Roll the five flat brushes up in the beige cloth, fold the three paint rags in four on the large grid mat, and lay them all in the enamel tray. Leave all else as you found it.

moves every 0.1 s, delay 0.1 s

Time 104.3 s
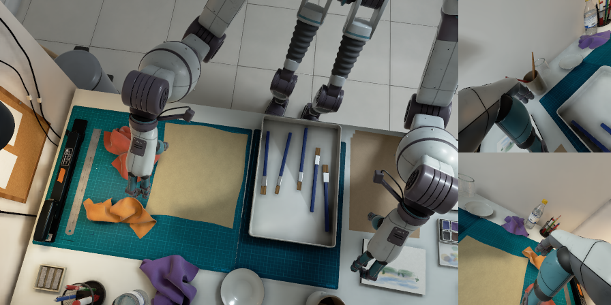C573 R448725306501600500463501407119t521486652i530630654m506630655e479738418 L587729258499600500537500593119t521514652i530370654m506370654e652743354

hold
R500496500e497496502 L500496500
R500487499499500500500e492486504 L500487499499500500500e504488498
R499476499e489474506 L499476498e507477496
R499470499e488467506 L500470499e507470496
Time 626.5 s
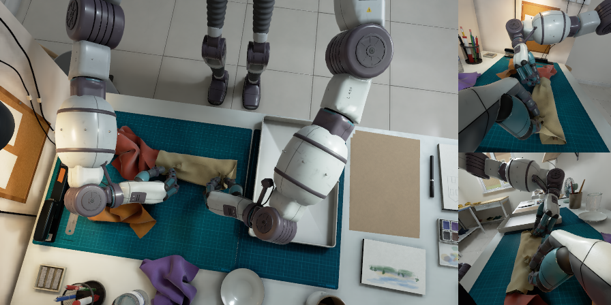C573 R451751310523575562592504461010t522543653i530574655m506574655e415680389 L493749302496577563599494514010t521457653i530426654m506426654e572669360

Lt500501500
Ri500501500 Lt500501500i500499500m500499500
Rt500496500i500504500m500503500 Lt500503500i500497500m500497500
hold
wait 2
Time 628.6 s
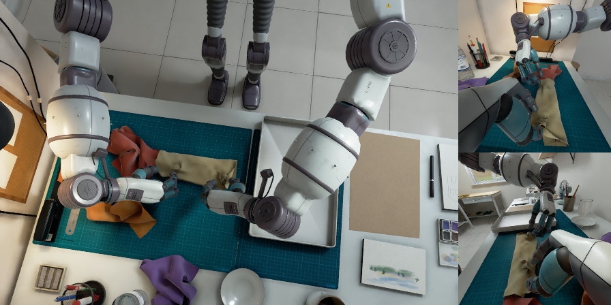C573 R451745308521582554589506455032t521531654i530584655m505585655e406682395 L493744300495584554598492520034t521469653i530415654m506415655e583666360

R501488510493512507500t500499500i500501500m500501500 L503487508492487496500e547487507
R502485514492514508500t500498500i500502500m500502500 L503486513491485496500t500502500i500498500m500499500e550486510
R502485515492515507500i499500500m501500500 L502486515491485496500m500499500e545483509
R502486513493515507500t500498500i500502500m500502500 L502487513492484496500m500499500e539480507
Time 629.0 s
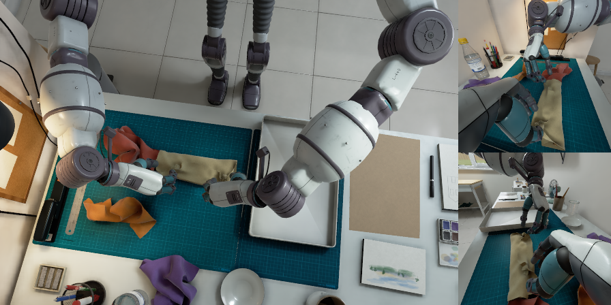C573 R451741311520589542579511440036t521530653i530586655m505587655e394686408 L494739303492590543592489538037t521471653i530413654m506413655e599660362

R501487512493515507500t500499500i500501500m500501500 L502487512492484496500t500502500i500499500m500498500
R502488512493514507500t501498500m500502500 L502488512492485495500t500501500
R502488513492514507500i500501500m500501500 L502488513492485496500
R505493514492514505500 L500493516492485497500
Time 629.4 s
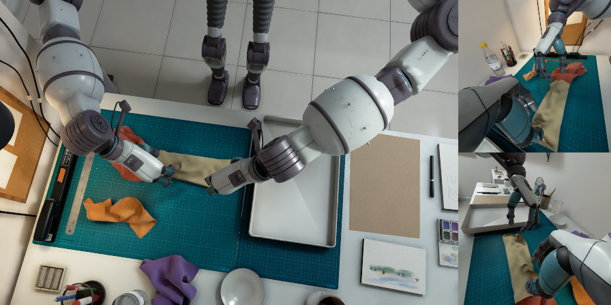C573 R451736315518594530565511425038t521529653i530588655m506588655e383688421 L495735307491594532582489556039t521472653i530412654m506412655e613651364

R506499516492514503500 L500499518492486499500
R507502516492514502500 L499501518491487500500
R507503516491514503500 L500503518491487500500
R509503516491513503500 L499502518491487500500e511515513
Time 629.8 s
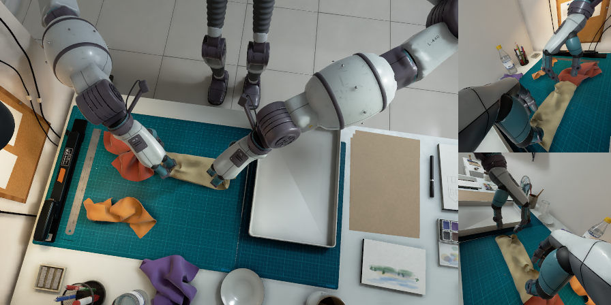C573 R453735321517598513546504411040t522527653i530588655m506589655e377690434 L495733314487598517567496575040t521472653i530412654m506411655e621649368

R508503516492513502500 L500503518491487500500e508519513
R508502515492514502500 L499502518491487499500e505522514
R508504516492514503500 L499504518491486499500e502526514
R509503516491513503500 L498502517491486500500
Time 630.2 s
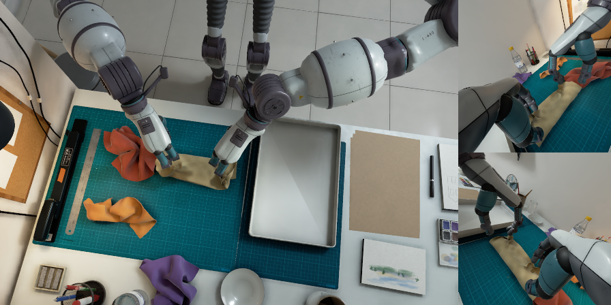C573 R457736326514599498527495404040t522527653i530588655m506589655e376696445 L494734321486599502551506586040t521472653i530412654m506411655e625656373

R507504515492512503500 L499504517492487500500
R505502509495508502500 L499503511494492499500
R502501503
hold
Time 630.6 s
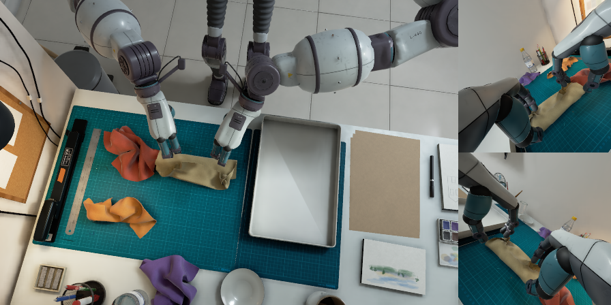C573 R459736331511599487513486402040t522527653i530588655m506589655e380703455 L494735326486599490538515591040t521472653i530412654m506411655e625665378

hold
R500501500500500500500 L500501500
R500500501
R501502500503500501500t500502500i500498500m500498500 L500501500503501498500t500498500i500501500m500501500
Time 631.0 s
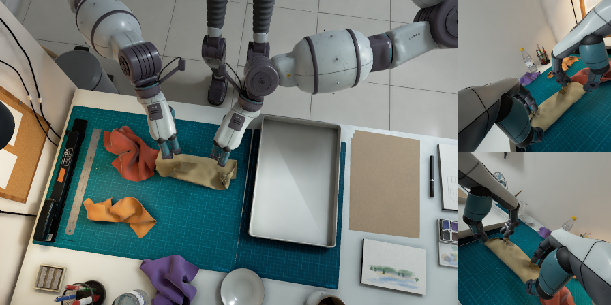C573 R459736331511599487513486402040t522527653i530588655m506589655e381703455 L494735325487599490538514591040t521472653i530412654m506411655e624666378

R502505498509498503500 L499504498508502495500t501495499i500503499m500502499
R503506496514496505500m500499500 L498506496512504492500t500498500i500502500m500503500
R503506495515496506500t500505499i500497499m500498499 L498507496513505491500t500498500m500501500
R504507496516496505500t499502500i500498500m500498500 L498507497513505490500t500502501i500499501e481482479
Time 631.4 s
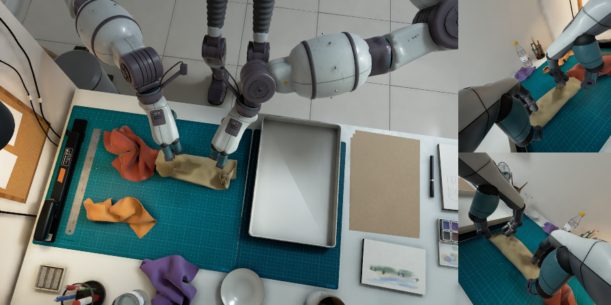C573 R459738331506600501517500401037t522529653i530587655m506587655e382702448 L494737325495600502542501591035t522469653i530414654m506414654e621663374

R504506497516496505500t500502500i500498500m500499500 L498506499514505490500m500501500
R504505497515496505500t500504499i500497499m500498499 L498505498514505491500t500497500i500503500m500502500
R504507497515497505500t500499500i500499500m500499500 L498507498513505491500t500498500i500502500
R503508497512497504500t500503500i500498500m500498500 L498507497510504493500t500498500i500502500
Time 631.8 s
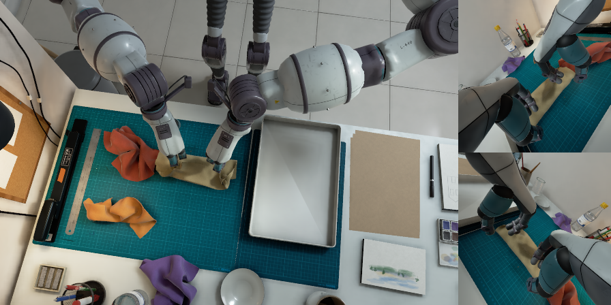C573 R461741330498597522521522405030t522533653i530583654m506585654e386699435 L494740326509597521547478585033t522469653i530415655m506415655e613657366

R501507495t500499501i500501501m500500501 L499507495505502496500t500494499i500504499m500502499
R499508495502500501500t500502500i500499500 L500508494t500499500i500502500m500501500
R499509496t500499500i500501500m500499500 L500509495
R500509495m500499500 L499509495500500500500i500499500
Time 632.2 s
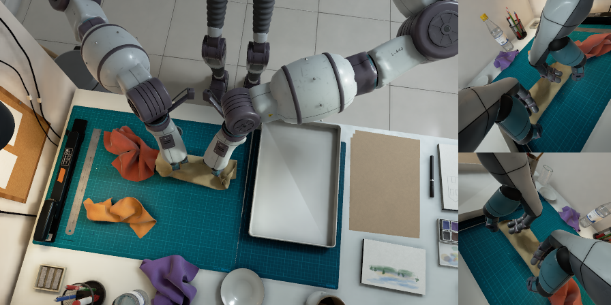C573 R461745329495595531522531408029t522533653i530583655m506584655e390698428 L494743324515595527548469582028t522465653i529418654m506416654e607656363

R499510495 L499510494
R498508494 L499509492
R497504491 L500505490
R498501490i500499500 L499502489e496497497
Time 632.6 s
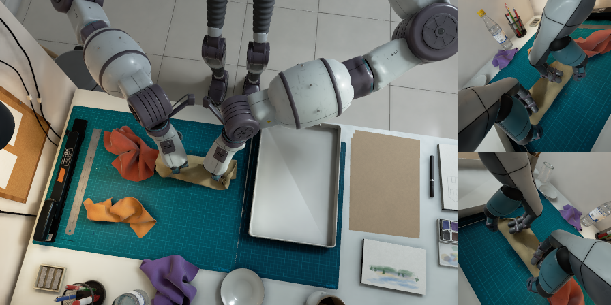C573 R460748327495595531522531408030t522533653i530584655m506583655e391699427 L493747321515595527548469582030t521467653i530417654m506416654e606658363

R498501489 L499501488
R498502489 L499502488
R498502489 L499502488
R498501490 L499501489
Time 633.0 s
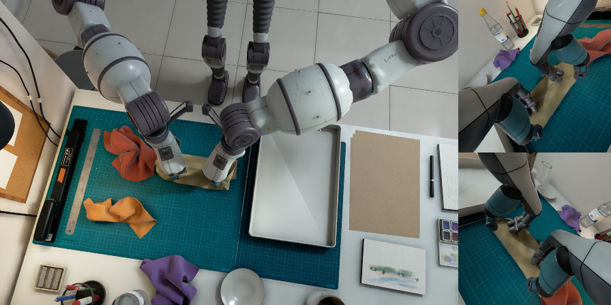C573 R460749322495595531522531408030t522533653i530583655m506583655e393699425 L493748316515595527548469582030t521467653i530417654m506416654e604657362

R498501490 L499501490
R497501489 L499502490
R497503490 L500504490
R498504490 L500504489
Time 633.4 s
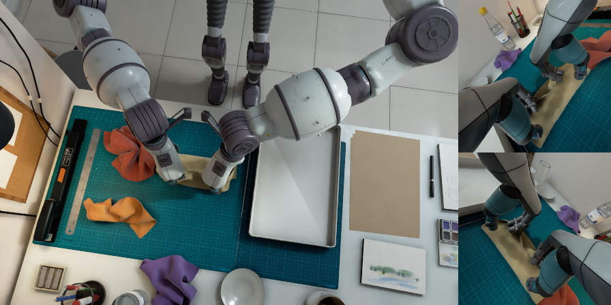C573 R459749318495595531522531408030t522533653i530583654m506583655e394698422 L492748312515595527548469582030t521467653i530417654m506416654e601658361

R498505491 L499504489
R498504491e501497495 L499504490
R498504492 L499504491
R498503492 L499503491
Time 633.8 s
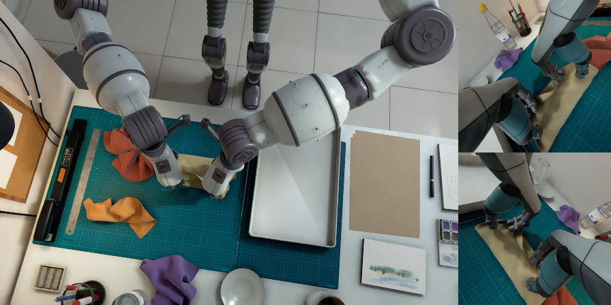C573 R458751314495595531522531408030t522533653i530583654m506583655e396697420 L492750308515595527548469582030t521467653i530417654m506416654e599658361

R499504492 L499503491
R499503494 L500503493
L500501496
Ri500501500 L500500499
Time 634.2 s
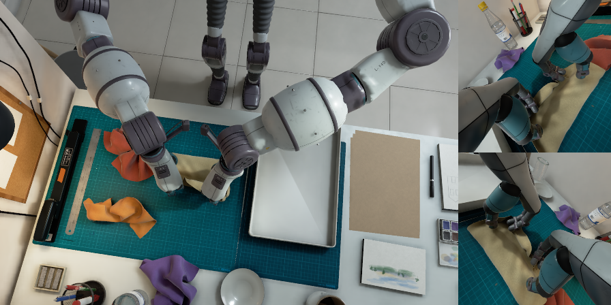C573 R457752311495595531522531408030t522533653i530583654m506583655e397697418 L492751304514595527548469582030t521467653i530417654m506417654e597659360

hold
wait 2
Lm499500500
hold
hold
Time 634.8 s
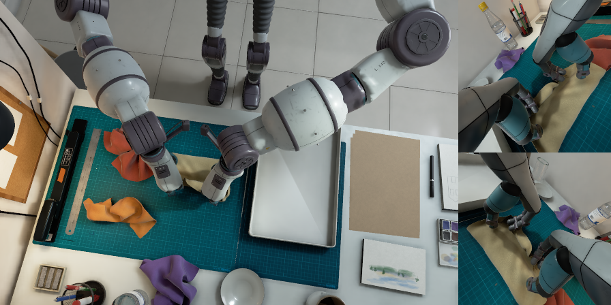C573 R457752311495595531522531408030t522533653i530583654m506583655e397697418 L492751304514595527548469582029t521467653i530417654m506417654e597659360

hold
R499501496 L500501496
R498501493 L499501492e495496497
R498501491 L499501489m501500500
R499501492 L499500489m501500501
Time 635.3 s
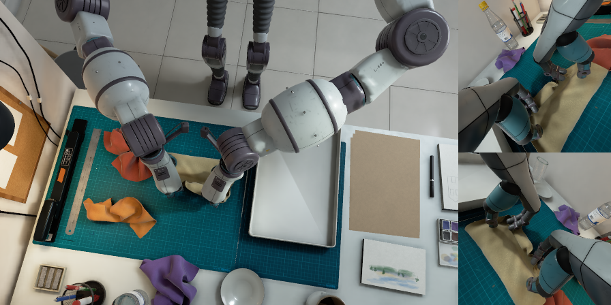C573 R457753310495595531522531408030t522533653i530583654m506583655e397696417 L492751302514595527548469582029t521467653i530417654m505417654e596659360

R499501492 L500502491
R498501492 L500501491
R498499492i500501501 L500499490m500500499
R498500492 L499500489
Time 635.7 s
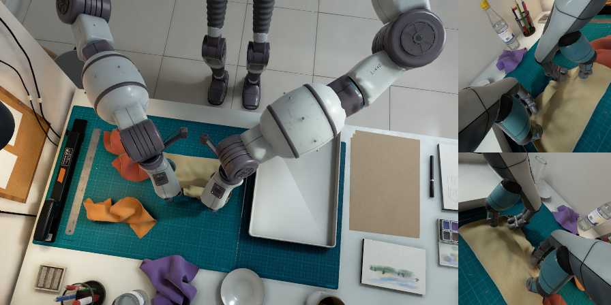C573 R456753306495595531522531408030t522532653i530583654m506583655e399696415 L491751298514595527548469582029t521467653i530417654m506417655e594658359

R498500492 L499500490
R498500492 L499500490
R497500492i500499500 L500500490
R497500492 L500500490
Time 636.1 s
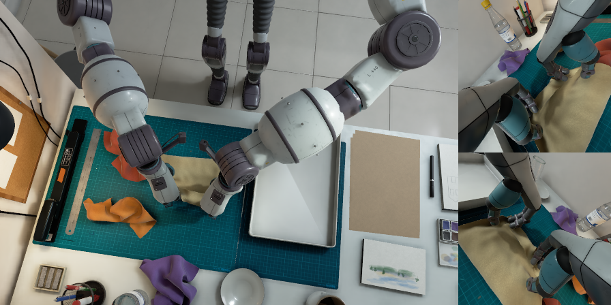C573 R455753303495595531522531408030t522532653i530584655m506583655e400695412 L491751294514595527548469582029t521467653i530417654m506417654e591658358

R498500492i500499499 L500500490
R498500492i500500499 L500500491
L500500494
hold
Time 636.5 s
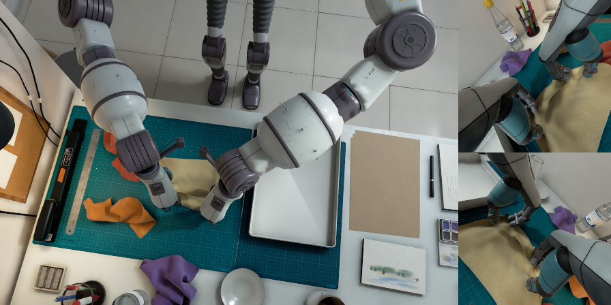C573 R455753300495595531522531408030t522532653i530582654m506583655e402694410 L491751290514595527548469582029t521467653i530417654m506417654e589658358

Ri500501500
R500500500
hold
hold
hold
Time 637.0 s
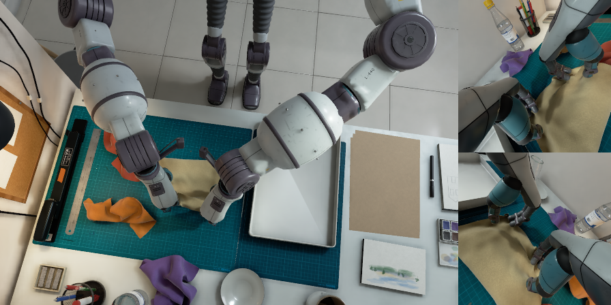C573 R454753300495595531522531408030t522532653i530583654m506583655e402694410 L491751290514595527548469582029t521467653i530417654m506417654e589658358

hold
Ri500501501
hold
R500498500t500499500i500501500m500501500 L500498500t500501500i500499500m500499500
R500493500 L500493500
R499488500t500498500i500502500m500502500 L500488499t500502500i500498500m500498500
R499485500t500499500i500501500 L500486500e503490497
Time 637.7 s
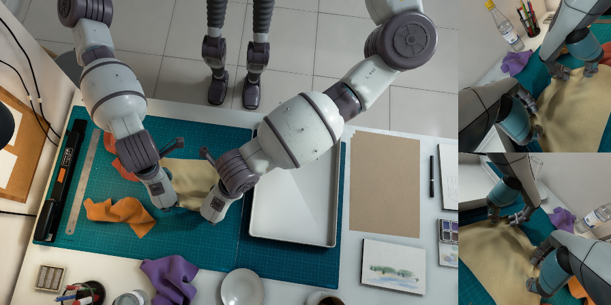C573 R454752300495595531522531408031t522532653i530584655m506584655e401694410 L491750290514595527548469582031t521468653i530416654m506416654e589658357

R500487502499500500500t500498500i500502500m500503500 L500488503500499501500t500503500i500497500m500497500
R502492505497500499500t500497500i500503500m500504500 L499491508498498502500t500504500i500496500m500496500
R503497509497500498500t500498500i500502500m500502500 L498497514497497503500t500503500i500498500m500498500
R502498511496500497500t500495500i500504500m500504500 L497498517497496504500t500505500i500496500m500496500
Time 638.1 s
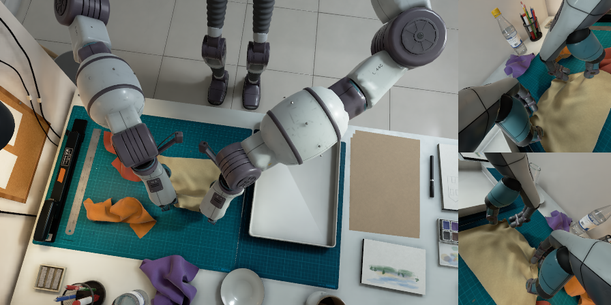C573 R455747301496596528522528407037t521529653i530587655m506588655e399693411 L491745292512596526547472583038t521471653i530413654m506412654e592655357

R502496510496500497500t500498500i500502500m500501500 L497496516497496504500t500502500i500498500m500498500
R502497510496501497500t500495500i500505500m500504500 L497496515497496504500t500505500i500495500m500495500
R503498510496501497500t500499500i500501500m500501500 L496498516497496504500t500502500i500498500m500498500
R502498511496500497500t500496500i500504500m500505500 L497499516497496504500t500505500i500495500m500495500
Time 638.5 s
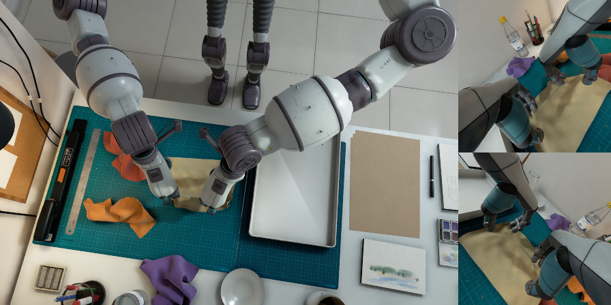C573 R456745305500597522522522405045t521525653i530591655m506591655e396695417 L489744298505598521544479587046t521475653i530409654m506408654e598657360

R503498511496500497500t500498500i500501500m500502500 L498498516497496503500t500502500i500498500m500498500
R502499510496501497500t500495500i500504500m500505500 L501499515496496503500t500505500i500496500m500496500e513503506
R501501510496501497500t500498500i500501500m500501500 L503501515496496503500t500502500i500499500m500499500
R501502510496501497500t500496500i500504500m500504500 L504503515496496503500t500505500i500496500m500496500
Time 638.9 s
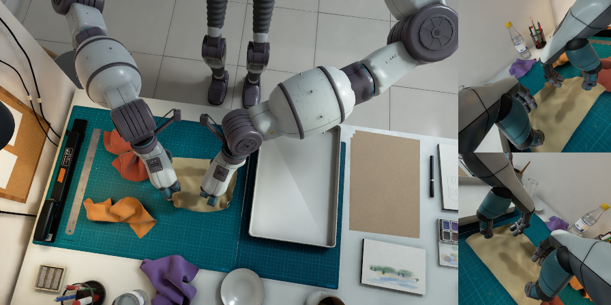C573 R457745309504599516523515404052t521522653i530594655m506595655e393698424 L489744304499599516539485591054t521479653i530405654m506405654e604659363

R502501510495500498500t500499500i500502500m500501500e492503516 L503501515496496503500t501502500i500498500m500498500
R502502510495500498500t500495500i500505500m500504500e492502516 L504501515496497503500t501505500i500495500m500495500
R502502511496501498500t500498500i500501500m500501500 L503502515496497503500t500501500i500498500m500498500
R502503511496501497500t500495500i500504500m500504500 L503503515496496503500t500504500i500496500m500496500
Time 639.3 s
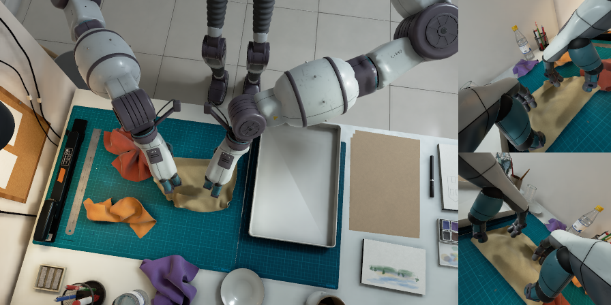C573 R457745312506599510523509403057t521519653i530597655m506597655e390700430 L490744310495599511536492593060t521482653i530402654m506402654e609662367

R501502509496500498500t501494500i500506500m500506500 L503502513497497502500t500507500i500494500m500494500
R500501505498500499500t501491500i500509500m500509500 Lt500508500i500493500m500493500
Lt500505500
Rt500496500 L500501500
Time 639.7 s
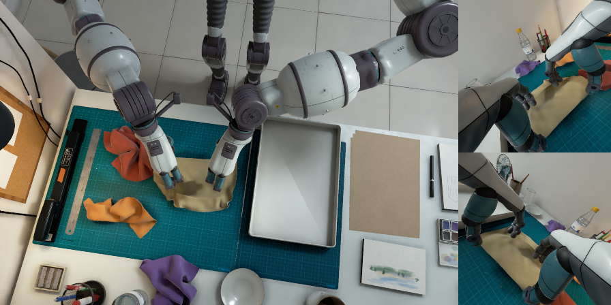C573 R458746316509599505522503402071t521512653i530604655m506604655e388701436 L491744314491599506532497595073t521489653i530395654m506395654e613665370

R500501499
hold
L500500500
R500502500499500500500t500499500i500501500m500501500 L500503500499499500500t500502500i500498500m500498500
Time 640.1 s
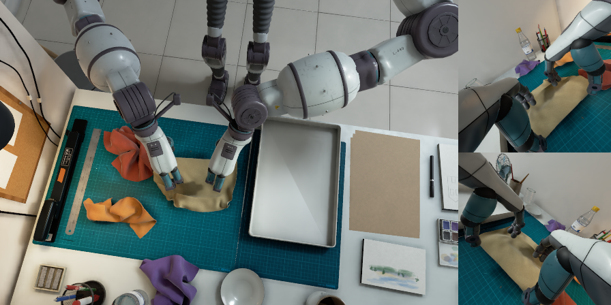C573 R458746315509599506522503402078t521508653i530607655m506607655e388701436 L491745314492599506532497595077t521491653i530393654m506393654e613665370

R500505499498500501500 L499506499498500500500t500501500i500499500m500499500
R500507499497500501500t500498500i500503500m500502500 L499507499497500500500t500503500i500497500m500497500
R501507498496500501500t500499500i500501500m500501500 L499506498496500499500t500501500i500499500m500499500
R501507499497500501500t500497500i500503500m500503500 L500507499496500499500t500503500i500497500m500497500e498503500
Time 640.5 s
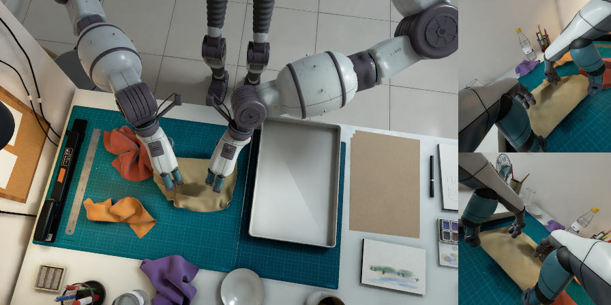C573 R458748315508600503522501402081t521507653i530609655m506609655e388702437 L490747314492600503532499595081t521493653i530391654m506391654e612666371

R501507499497500501500 L499507499497500499500
R500507499 L499507499498500500500
R500508500 L499507499
R500507500 L500507500
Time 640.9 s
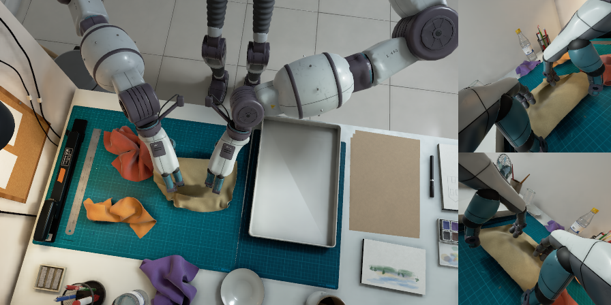C573 R458751314507600499522498402085t521505653i530611655m505611655e389704439 L490750313493600500532503595085t521495653i530389654m506389654e611668371

R500507500 L500507501
R500507500 L500507501
R500508500 L500508500
R500505500
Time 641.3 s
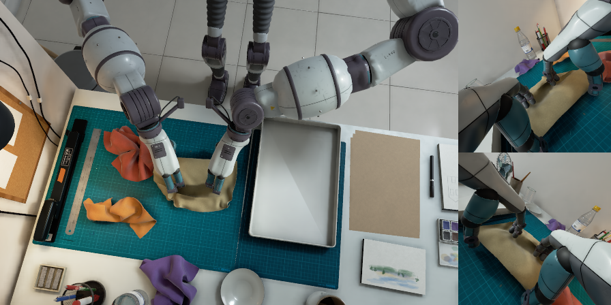C573 R458754314507600499522498402086t521505653i530611655m505611655e390704439 L490752313493600500532503595085t521495653i530389654m506389654e611670372

hold
hold
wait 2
R500500501t500501500m500499500 L501501501t500499500i500502500m500501500
Rt500502500i500499500 Lt500498500
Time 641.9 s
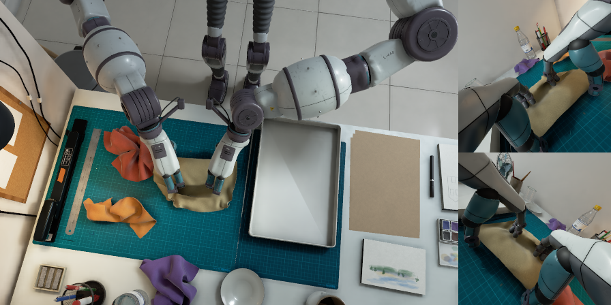C573 R458755314507600499522498402086t521505653i530611655m505611655e390705439 L490753313493600499532503595085t521495653i530389654m506389654e611670372

R499500502t500503500 L501500502t500497500i500503500
R499500502t500503500i500498500m500497500 Li500503500m500503500
R499500502t500504500i500496500m500495500 L500500502t501500500i500501500m500501500
R500500502t500505500i500496500m500495500 L500501502t500498500i500503500m500501500
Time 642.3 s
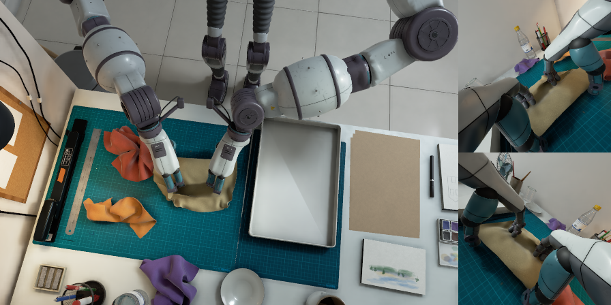C573 R458755315507600499522498402082t521507653i530610655m506610655e390705440 L491753314493600499532503595081t521493653i530392654m506390654e611670373

R500500502i500495500m500496500 L501500502t500499500m500501500
R499501502t500501500i500499500m500499500 L501500502t500496500i500505500m500505500
R499500502t500502500i500498500m500499500 Lt500496500i500504500
R499500502t500502500i500498500m500497500 L500500502t500496500i500505500m500505500
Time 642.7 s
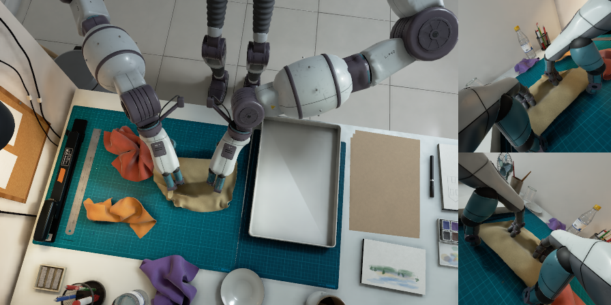C573 R458755316507600499522498402073t522511653i530605655m506605655e389705441 L491753314493600499532503595077t521491653i530395654m506393654e612670373

Rt500504500i500495500m500495500 L500500502t500496500m500505500
R500500501t500504500i500495500m500495500 L501500502t500496500i500504500m500505500
R500500502t500504500i500495500m500496500 L501500502t500496500m500505500
R499500502t500501500i500499500m500499500 L501500502t500496500i500504500m500505500
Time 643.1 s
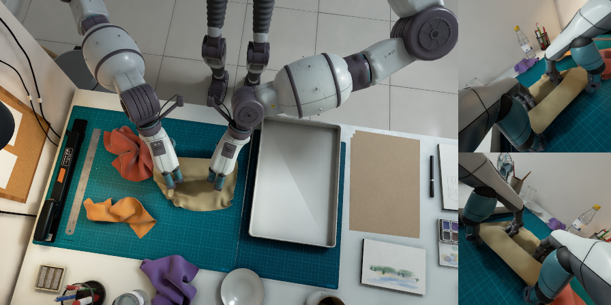C573 R458755316507600499522498402065t522515653i530601655m506601655e389705441 L491754315493600499532503595066t522486653i530400654m506399654e612671373

R499500502t500502500i500498500m500498499 Lt500496500
R499500502i500497500m500496500 L500500502t500496500i500504500m500504500
R500500502t500504500i500495500m500495500 L501500502t500496500
R500500502t500504500i500495500m500495500 L501501502t500499500i500501500m500501500
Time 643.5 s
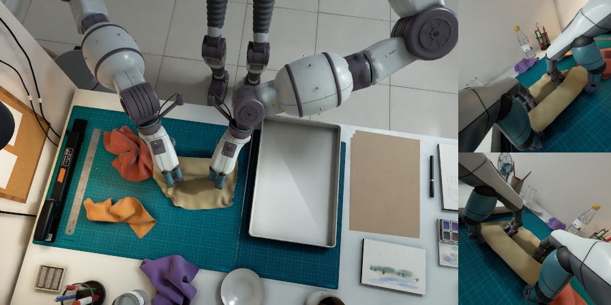C573 R457755317507600499522498402060t522517653i530598655m506598654e388705442 L491753316493600499532503595057t522481653i530404654m506404654e612671373

Rt500504500i500495500m500496500 L501501502t500498500i500502500m500501500
R499500501t500504500i500495500m500496500 Lt500498500i500503500m500503500
R499500502t500504500 L501500501t500495500i500505500m500504500
Rt500504500i500496500m500496500 L501500502i500505500m500505500
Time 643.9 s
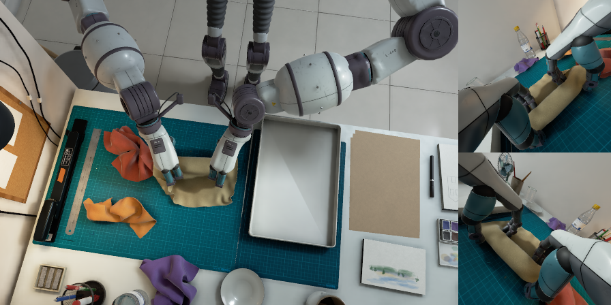C573 R457755318507600499522498402051t522521653i530593655m506593655e388705443 L492754317492600499532503595053t522479653i530405654m506406654e613671374

R499500502t499504500 Lt500495500i500505500
R499500502t499504500i500496500m500496500 L501500502t500495500i500505500m500504500
R499501502t500505500 L501501502i500502500
R500501502t500502499m500499499 L501501502t500498499m499500500
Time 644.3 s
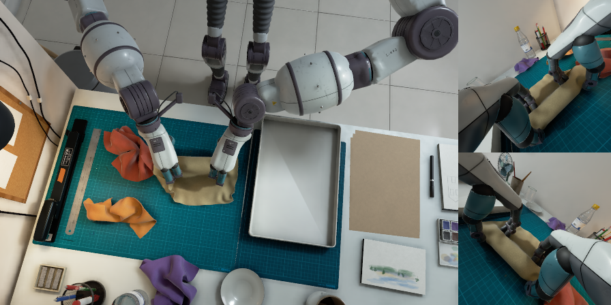C573 R457755319507600499522497402044t521525653i530591655m506588655e388704443 L492753317492600499532503595045t522475654i530408655m506411654e613671374

Rt500504499i500495499m500498499 Lt500496499i500504499m500501500
Li500505499
hold
hold
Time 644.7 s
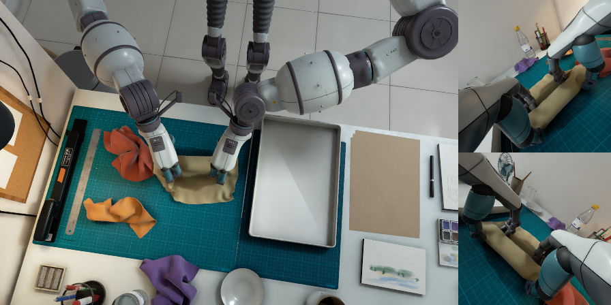C573 R457755319508600499522497402041t522526653i530590655m506586654e388705444 L492754318492600499532503595043t522474653i530408655m506413654e614671374

hold
hold
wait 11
R499500500 L501500500
R499497500 L501497500e500495497
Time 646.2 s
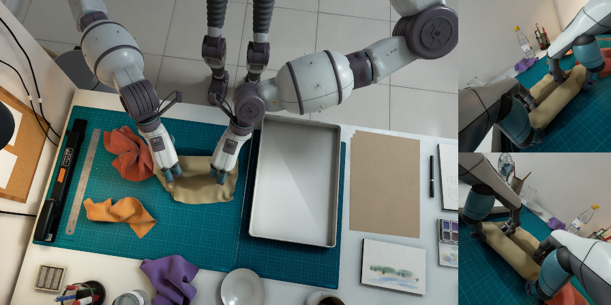C573 R457755319508600499522497402041t522526653i530590655m506586654e388705444 L492753318492600499532503595043t522474653i530408655m506413654e614671374

R499495500 L500495500
R500493500 L500493500
R500494500 L500493500
R500493500 L500492499
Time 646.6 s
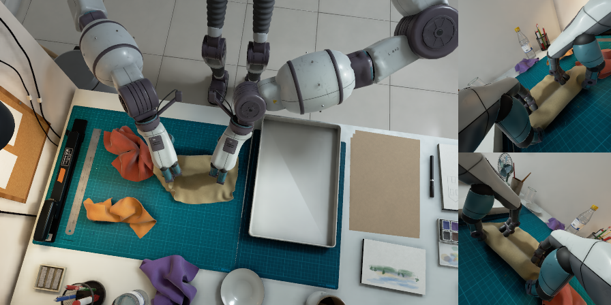C573 R457753319507600499522497402038t522528653i530587655m506586654e387704444 L492752318493600499532503595040t522472653i530412654m506413654e614670374

R500493500 L499493500
R500493500 L499494500t499499500m500501500
R500493500i499499500 L499494500t499501500i500499500
R500493500m500499500 L500493500t499498500i500502500m500504500
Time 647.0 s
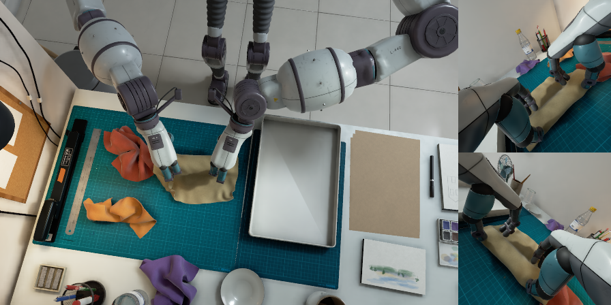C573 R457751319507600499522498402036t522529653i530586654m506586654e386703443 L492749318493600499532503595038t522471653i530412654m506413654e615669373

R500495500t500503500i500496500m500496500 L500494501t500496500i500506500m500505500
R500497500t500503501m500496501 Li500509500m500505500
Ri500496500m500496500 L500500500t500497500i500503500m500504500
Rt500503500i500497500m500497500 Lt500497500i500503500
